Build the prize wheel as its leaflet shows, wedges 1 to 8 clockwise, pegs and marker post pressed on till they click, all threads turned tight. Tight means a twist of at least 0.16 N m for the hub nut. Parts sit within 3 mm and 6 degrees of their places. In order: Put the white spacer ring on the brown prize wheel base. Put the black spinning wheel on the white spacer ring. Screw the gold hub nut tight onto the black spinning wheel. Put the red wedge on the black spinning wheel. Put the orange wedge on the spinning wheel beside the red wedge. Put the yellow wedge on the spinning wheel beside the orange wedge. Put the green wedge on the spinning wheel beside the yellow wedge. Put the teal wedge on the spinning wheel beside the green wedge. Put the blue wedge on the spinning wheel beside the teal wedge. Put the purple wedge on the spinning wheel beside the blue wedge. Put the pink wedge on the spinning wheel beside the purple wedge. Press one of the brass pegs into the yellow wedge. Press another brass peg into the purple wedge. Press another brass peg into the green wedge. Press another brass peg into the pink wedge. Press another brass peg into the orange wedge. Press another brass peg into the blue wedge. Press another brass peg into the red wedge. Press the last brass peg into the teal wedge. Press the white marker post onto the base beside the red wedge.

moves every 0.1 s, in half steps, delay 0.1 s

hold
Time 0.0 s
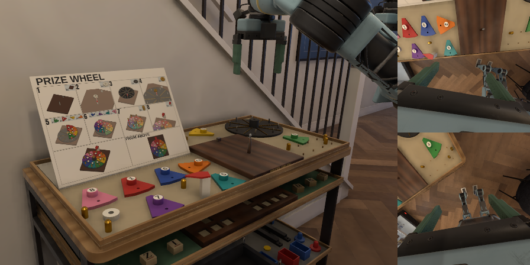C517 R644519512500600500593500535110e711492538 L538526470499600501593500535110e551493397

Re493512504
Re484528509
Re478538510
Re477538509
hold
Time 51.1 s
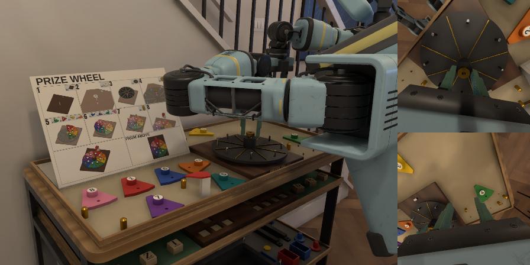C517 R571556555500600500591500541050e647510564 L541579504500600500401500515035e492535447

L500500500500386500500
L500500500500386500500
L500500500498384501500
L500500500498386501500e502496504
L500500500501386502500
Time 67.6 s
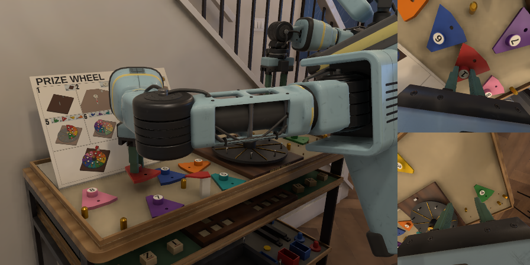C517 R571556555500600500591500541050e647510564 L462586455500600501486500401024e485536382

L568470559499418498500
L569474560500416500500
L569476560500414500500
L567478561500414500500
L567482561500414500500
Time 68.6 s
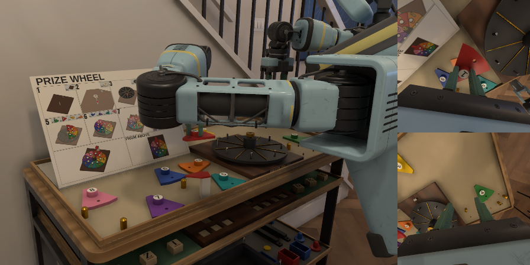C517 R571556555500600500591500541050e647510564 L499574488500600500599500487024e482532415

L573496563499410498500e518496579
L571496564500410500500e523494581
L571504564500410500500e528500581
L571510564500410500500e533500578
L564520554502420499500e531504565
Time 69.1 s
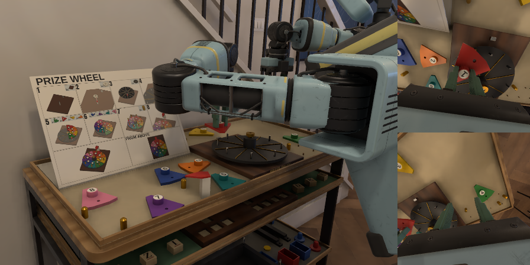C517 R571556555500600500591500541050e647510564 L519572506501600500575500566024e487531438

L551528543503436501500
L531530529500460500500
L514520513500482500500
L504514503502494499500
L500506500
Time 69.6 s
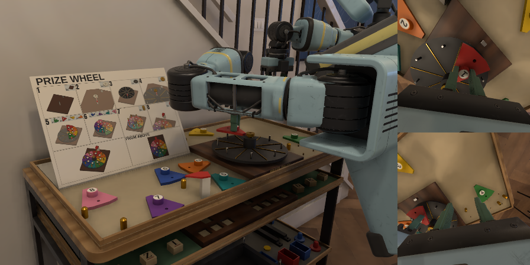C517 R571556555500600500591500541050e647510564 L531579516501600500535500594024e494534450

hold
hold
L500504500
L500510500
L500516500
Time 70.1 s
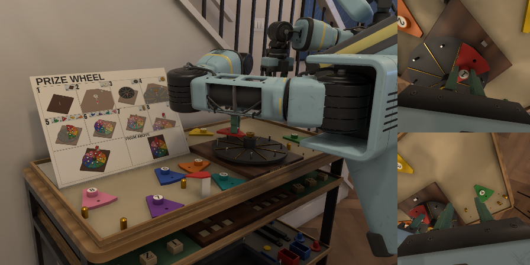C517 R571556555500600500591500541050e647510564 L531580516501600501534499594024e493534450

L500518500
L500520500
L500520500
L500516500
L500510500
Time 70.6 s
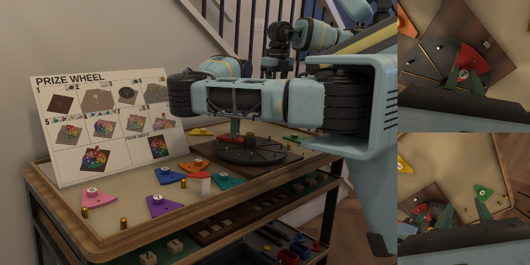C517 R571556555500600500591500541050e647510564 L531585516501600501534499594024e493537450

L500504500
hold
hold
L500500500500500500510
L500500500500500500509
hold
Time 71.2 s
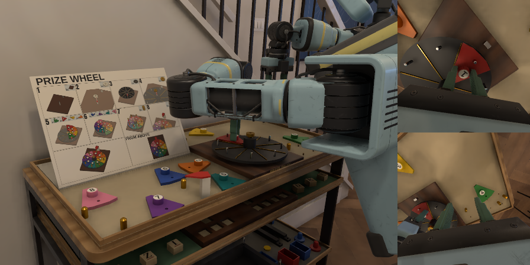C517 R571556555500600500591500541050e647510564 L531586516501600501534499594034e493538449

hold
L500492500
L500476500
L487464484500496500500
L462462459500492500500
L437476434500486500504e462484425
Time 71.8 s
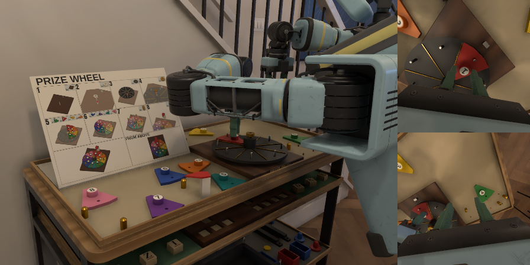C517 R571556555500600500591500541050e647510564 L530582515501600501533499594033e493536448

L424496418500482500500e459492404
L419514414498482501506e463504395
L419524414498482501500
L429530423498482501500
L443528437500486500500
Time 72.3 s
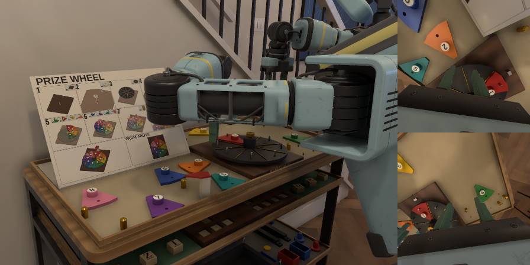C517 R571556555500600500591500541050e647510564 L510582494500600501518499598039e483535423

L461526457500492500500
L480520479498496501500
L492512493498498501500
hold
L500502500
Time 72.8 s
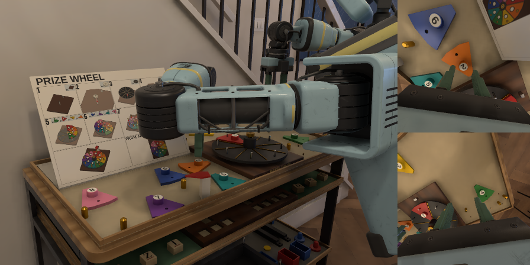C517 R571556555500600500591500541050e647510564 L501587484500600500511500599039e482538410

hold
hold
L500516500
L502532499
L500536500
L500526500
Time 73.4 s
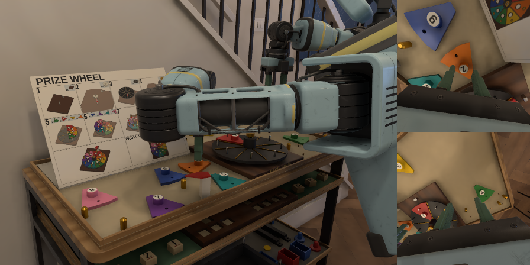C517 R571556555500600500591500541050e647510564 L501591484500600500510500599039e482539410

L500518500
L500510500
hold
hold
L500500500500500500474
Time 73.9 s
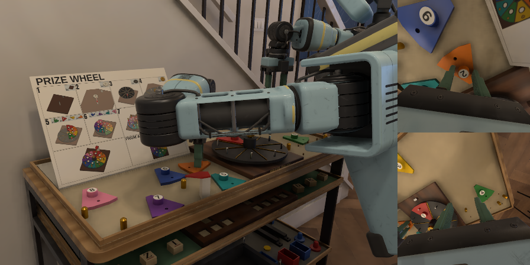C517 R571556555500600500591500541050e647510564 L501596484500600500510500599039e482541410

hold
hold
hold
hold
hold
L500482500e499486503
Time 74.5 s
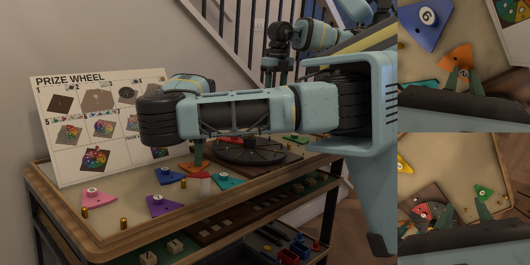C517 R571556555500600500591500541050e647510564 L501596484500600500510500599024e482541410

L504462503500504500500e498478505
L517438514500526500500e499472519
L533424528499550498500
L547426541499574498500
L556442549500590500500
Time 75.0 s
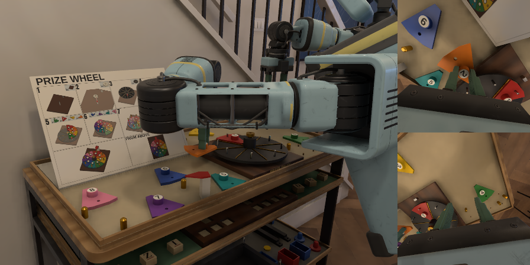C517 R571556555500600500591500541050e647510564 L506581488501600500536500593024e482536414

L561454554500598500500
L561464554500600500500e518480575
L563474553502602499500e522484574
L564480554502602499500e526488573
L564488554500602500500e530494572
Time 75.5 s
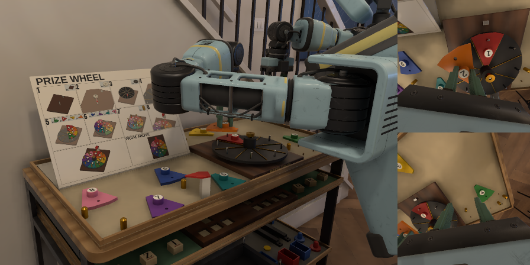C517 R571556555500600500591500541050e647510564 L523571502501600500597499526024e486531434

L564494554500602500500e534498570
L564508554500602500500e536504567
L560518552502598499500e537506560
L550534541502580499500
L534544529502556499500
